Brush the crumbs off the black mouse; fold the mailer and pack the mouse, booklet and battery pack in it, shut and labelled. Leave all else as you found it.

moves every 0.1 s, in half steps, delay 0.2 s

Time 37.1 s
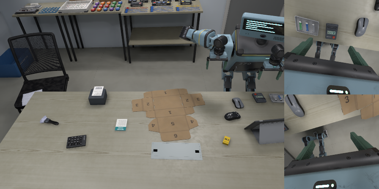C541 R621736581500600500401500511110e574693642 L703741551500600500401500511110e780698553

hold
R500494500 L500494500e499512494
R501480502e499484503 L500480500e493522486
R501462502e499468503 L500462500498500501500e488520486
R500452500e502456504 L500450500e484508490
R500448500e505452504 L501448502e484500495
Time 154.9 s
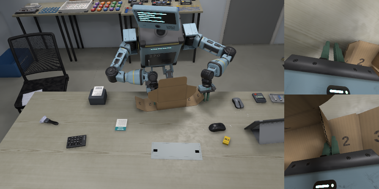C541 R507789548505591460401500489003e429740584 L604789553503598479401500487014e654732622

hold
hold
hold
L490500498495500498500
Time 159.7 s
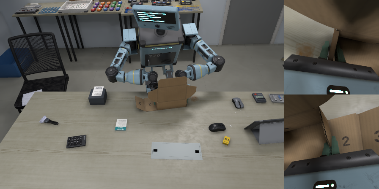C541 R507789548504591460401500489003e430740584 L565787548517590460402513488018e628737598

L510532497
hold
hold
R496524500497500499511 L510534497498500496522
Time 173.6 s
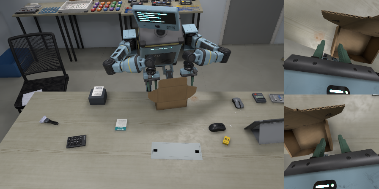C541 R503753549503598480401500488040e430719580 L569753557503598479401500488040e636719600

hold
R501502502
R499502503 L501502502
hold
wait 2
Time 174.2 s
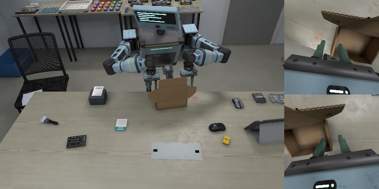C541 R503754550503598479401500488040e429719580 L569753557503598479401500488040e636719600

R458522501504506500540
R419542499512512501540
R404548480513512500540
R411540458512510501540
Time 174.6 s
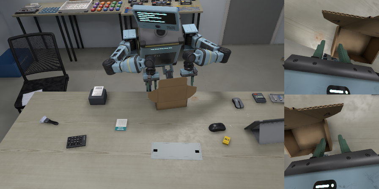C541 R500755550502598481401500490042e427720582 L569753557503598479401500487040e636719600

R417536444510508502529
R422532437507508501500
R424530431507508501500
R427528428507508501500
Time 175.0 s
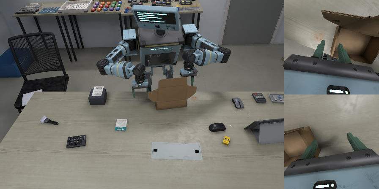C541 R480764543501599489400501498099e415724588 L569753557503598479401500488040e636719600

R431526423507506501500
R433524418505504502500
R436522416504504500500
R441518416504506500500
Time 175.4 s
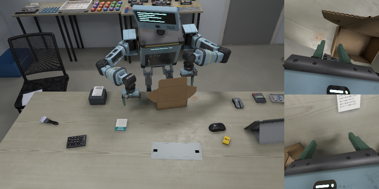C541 R463770528501600495400501504100e414725589 L569753557503598479401500487040e636719600

R450516425
R459514438501502502500
R465510446501504502500
R476506463501502502500
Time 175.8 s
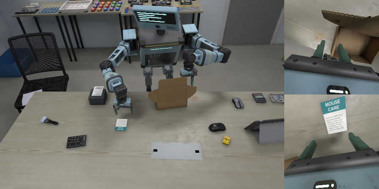C541 R450774511501600499400501507100e423725584 L569753557503598479401500487040e636719600

hold
hold
hold
hold
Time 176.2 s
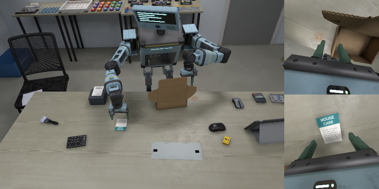C541 R444776504500600500400500508100e432723580 L569753557503598479401500488040e636719600

hold
R502498499
hold
R502498499
hold
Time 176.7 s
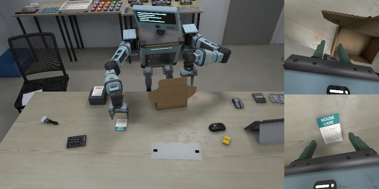C541 R444776504500600500400500508100e432723580 L569753557503598479401500488040e636719600

hold
hold
R501538493
R502574486
R502580490
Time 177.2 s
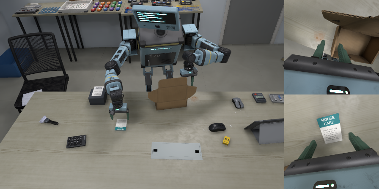C541 R444776503500600500400500508100e433723579 L569753557503598479401500488040e636719600

R501558497500498500500
R500532500
R500510500
hold
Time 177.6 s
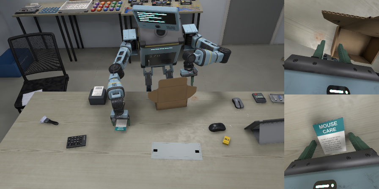C541 R445790502500600500400500507099e439729578 L569753557503598479401500488040e636719600

hold
R498508501500500500460
R498508501500500500460
R500508500503500501460
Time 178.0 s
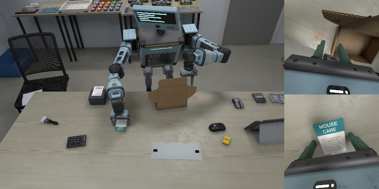C541 R445790502500600499400500507099e439729578 L569753557503598479401500488040e636719600

R500508500503500501460
R502508499500500500490
R500508500500500500490
R501502502500500500490 L498500501
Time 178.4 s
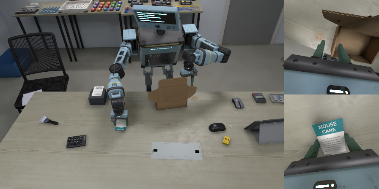C541 R444790501500600500400500507075e440729578 L569753557503598479401500488040e636719600

R500470500 L493500513e500490500
R500432500 L489500526e504478503
R500404500 L487500536e501482502
R501404502 L485498537e500494500
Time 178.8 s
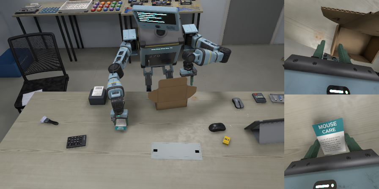C541 R445786501500600500400500507075e438728578 L568753559503598479401500487040e636718600

R503408505 L486500534e500496500
R505414513 L486500534e500496500
R512436532 L487500531e496500497
R519458551 L488500529
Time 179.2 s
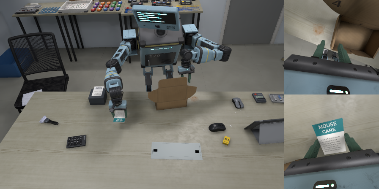C541 R445766502500600499400500507075e435719578 L565753567503598479401500487040e636716600

R525472566 L488500529
R530476575 L487498531e496490497
R525484566 L490500528e499488498
R513494534 Le500490500
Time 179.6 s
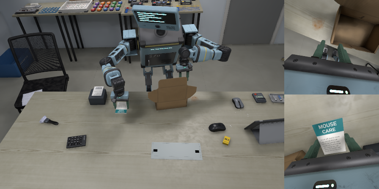C541 R450757513500600499400500507075e424717583 L562753573503598479401500487040e636716600

R504500507
hold
R500502500
B500501499
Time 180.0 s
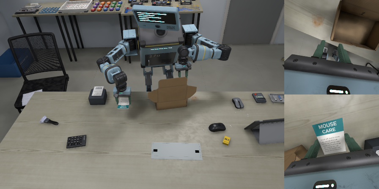C541 R452755520500600500400500507075e418717586 L562753576503598479401500487040e635714600

B500504496
B500509492
B499513487
B499518483
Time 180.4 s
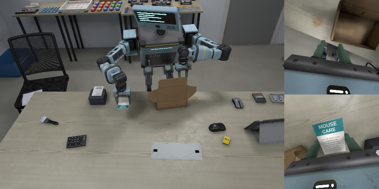C541 R452755521501600500400501508075e418718587 L562753576503598479401500488040e636714599

B499522479
B499526475
B499530472
B499532470
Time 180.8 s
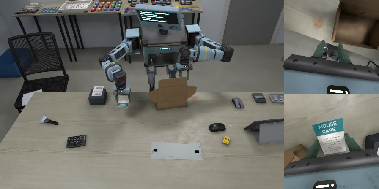C541 R451755526501600500401501513075e420718593 L564753575502598479400500494040e639714595

B498534468
B498536466
B499537464
B499538463
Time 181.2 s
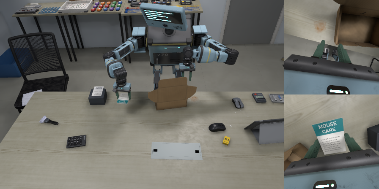C541 R452755534501600500403501522075e426718604 L568753573500598479400500503040e644714586

R502500499501500502500 B499538464
R500500500 B499538465
B499536466
B499534467
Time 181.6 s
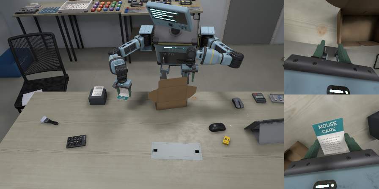C541 R452755544500600500406500533075e435718616 L572753570497598479401500514040e649714574

B499532469
B499529472
B498526475
B498523479
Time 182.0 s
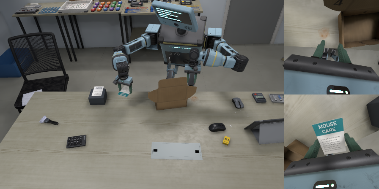C541 R454755553500600500409500542075e444717626 L575753566495598479403500523040e653714564

B499519483
B500514487
B500509491
B500505495
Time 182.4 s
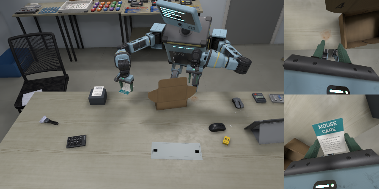C541 R455755558500600500412500547075e450717632 L578753565494598480404500529040e655714557

hold
hold
L502496495500496500540
L510470472501480502540
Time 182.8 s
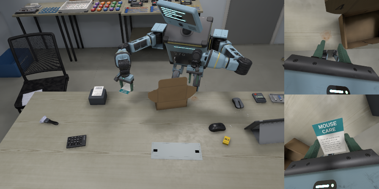C541 R455755559500600500412500548075e452717634 L578753564494598480405500530040e655714554

L520440447504462503540e524452508
L525426435505454504536e523436510
L524426434505452504500e519432515
L528432427505450504500e516446514
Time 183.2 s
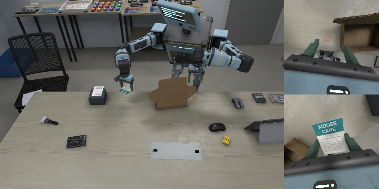C541 R455755559500600500412500548075e452717634 L581744556496598480401498512081e657709555

L529442425505448504500e509452513
L529460422506444503500e508462512
L528478423505442504500e501478506
L529498422505442504500
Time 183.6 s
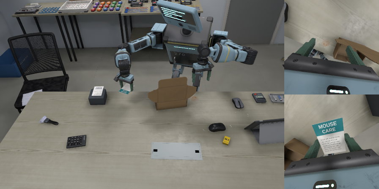C541 R455755559500600500412500548075e452717634 L586731541500599484404495474095e661697558

L529510422505440504500
L529520422505440504500
L528528423505442504500
L527538425505442504500
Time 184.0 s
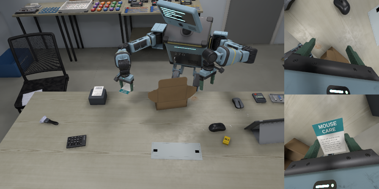C541 R455755559500600500412500548075e452718634 L592730524502599489425494434095e661695559

L525548431505446504500
L524560434504452503500
L523572436502458504500
L520580443502462504500
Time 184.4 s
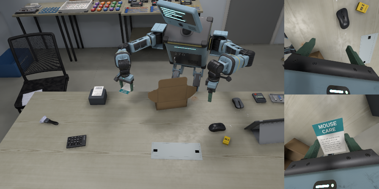C541 R455755559500600500412500548075e452717634 L598739508503600494458496409095e658700557

L518584448501464502500
L517588451503464501500
L517588451502464504500
L519588450502462504500
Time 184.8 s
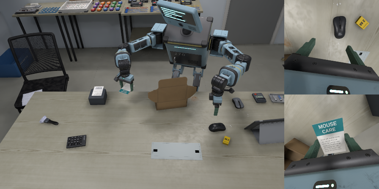C541 R455755559500600500412500548075e452717634 L602756496502600497486498401095e653708555

L518582452502466504500
L509552470501478502500
L502518490
hold
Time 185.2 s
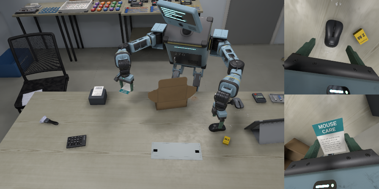C541 R455755559500600500412500548075e452717634 L605774485500600500512500401095e644717553

hold
hold
hold
L499498498
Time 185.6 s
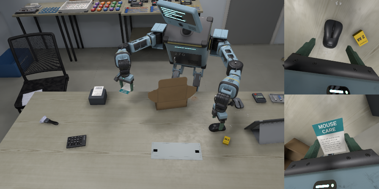C541 R455755559500600500412500548075e452717634 L605775485500600500514500401095e642718553

L499496498
hold
hold
hold
L500532504
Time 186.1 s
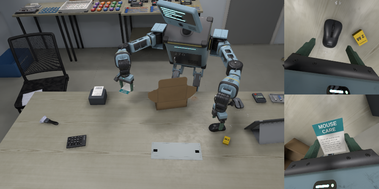C541 R455755559500600500412500548075e452718634 L605774485500600500513500401095e642718553

L502564508
L503570505
L501552502
L500528500
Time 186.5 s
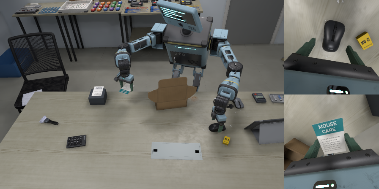C541 R455755559500600500412500548075e452718634 L605783486500600500513500401095e643721553

L500510500
hold
hold
hold
hold
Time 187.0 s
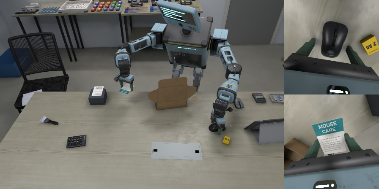C541 R455755559500600500412500548075e452717634 L605788486500600500514500401095e642725553

L500498500500498500460
L500498500500498500460
L500500500500500500460
L500500500500500500460
L500500500500500500460
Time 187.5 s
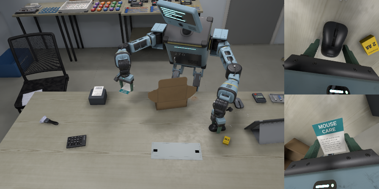C541 R455755559500600500412500548075e452718634 L605788486500600500514500401064e642725553

L500500500500500500490
L500478500500500500490
L500440500500500500490
L499410498
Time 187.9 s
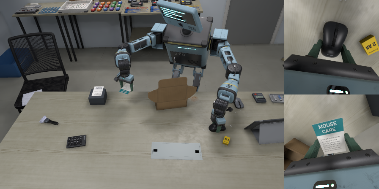C541 R455755559500600500412500548075e452718634 L605788486500600500514500401057e642725553

L500400500
L500402500
L499404498
L499426498
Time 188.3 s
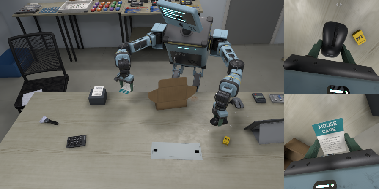C541 R455755559500600500412500548075e452717634 L605769486500600500514500401057e644717553

L498462501
L500492500
hold
hold
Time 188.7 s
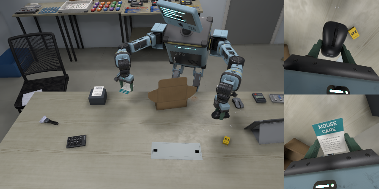C541 R455755559500600500412500548075e452717634 L605757486500600500514500401057e643710553

hold
hold
L501502502
hold
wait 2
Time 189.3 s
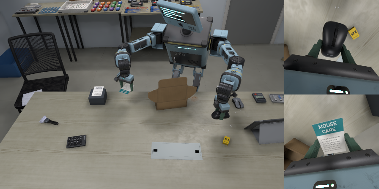C541 R455755559500600500412500548075e452718634 L605757486500600500514500401057e643710553

L489478531500508500500
L478458563500516500500
L476446580500520500500
L474444585500522500500
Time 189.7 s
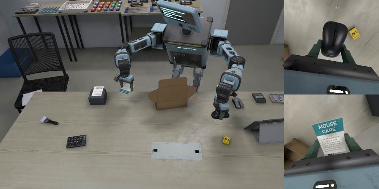C541 R455756559500600500412500548075e452718634 L604756488500600500512500401057e646709553

L472444589503524501500
L472444589503524501500e531468513
L472444589501524502500e523470510
L471442587500522500500
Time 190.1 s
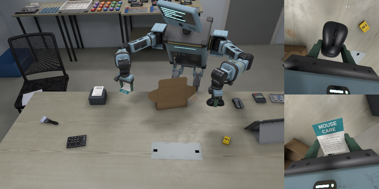C541 R455755559500600500412500548075e452718634 L599744506500600499496499400057e657705556

L469446588502522499500
L465448590502524499500e500462509
L459456591503528501500e497456511
L455464591503534501500e485464506
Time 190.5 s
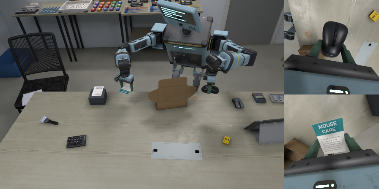C541 R455755559500600500412500548075e452717634 L594733525500600499479499402057e661699558

L447476590502540499500
L442484588500546500500
L437496587501550502500
L434504581501552502500
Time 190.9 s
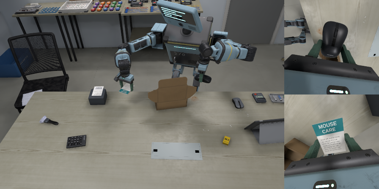C541 R455755559500600500412500548075e452717634 L585725544500600500456500410057e658691559

L429520572502554499500
L427538563502556499500e429512489
L429558541501552502500e436522490
L436574520501546502500
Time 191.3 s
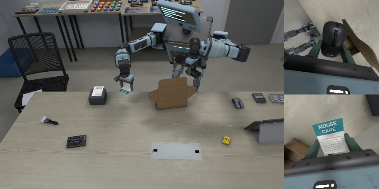C541 R456755559500600500412500548075e452717634 L571727562500600500425500434057e646691557

L442584501500540500500
L445590490500538500500
L447590485500536500500
L449588484499536503500
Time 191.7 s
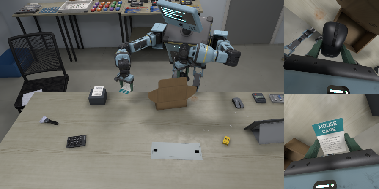C541 R455755559500600500412500548075e452717634 L557742568501600500407501464057e632698555

L465564489499526503500
L487528496
hold
hold
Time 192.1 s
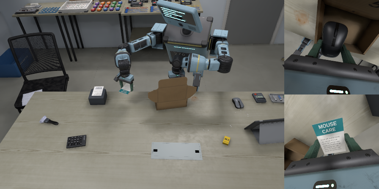C541 R455756559500600500412500548075e452717634 L546759565500600500401500488057e623709555

hold
hold
L501524475
L502552456
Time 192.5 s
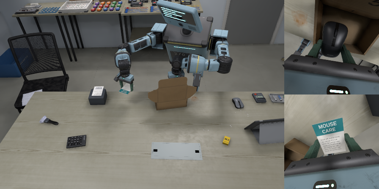C541 R455755559500600500412500548075e452717634 L546760565500600500401500488057e623709555

L503574462e505534497
L502580481e502534499
L500582496
L500578500
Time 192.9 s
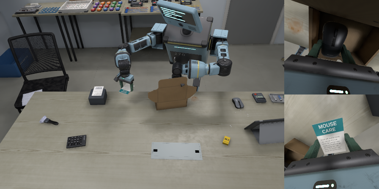C541 R455756559500600500412500548075e452718634 L546772558500600500401500488057e624714554

L501562502
L501538502
L499518503
hold
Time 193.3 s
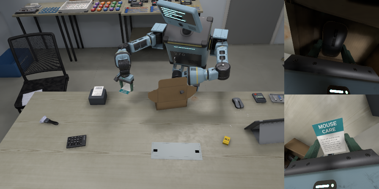C541 R455755559500600500412500548075e452717634 L547787557500600500401500488057e624722555

L500500500
hold
L500502500500500500515
hold
hold
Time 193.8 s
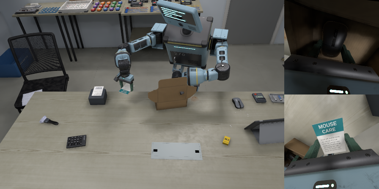C541 R455755559500600500412500548075e452717634 L547788558500600500401500488057e624723555

hold
L500492500
L500456500
L499416498
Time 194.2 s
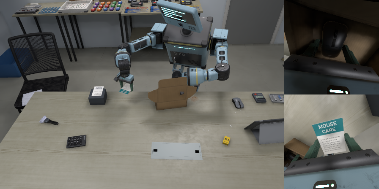C541 R455755559500600500412500548075e452717634 L547788558500600500401500488072e623723555

L500398500
L504400507
L510414533
L518430561
